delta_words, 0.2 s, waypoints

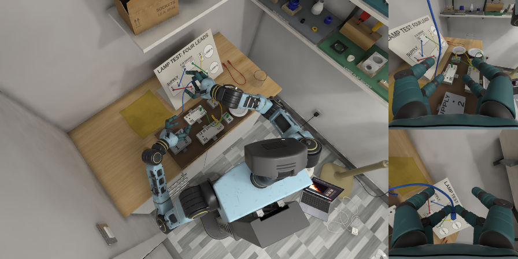R -13 839 542, -72 38 58, 6 -80 59, 66, tips 19 -41 131, 19 41 131, -19 9 127, -19 -9 126. L -61 1000 404, 52 31 79, 83 4 -56, 66, tips 19 41 131, 19 -41 131, -19 -26 131, -19 25 131. Base. Camera 1260, 0 94 35, 100 0 0

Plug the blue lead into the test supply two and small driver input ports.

R right 9 up 51 away 4 tipaway 6 ccw 8 tipright 5 open 1t500500499i500500500m500487492r500513493 L right 1 up 23 away 13 cw 1t500500500i500500500m500500500r500500500 B500500500
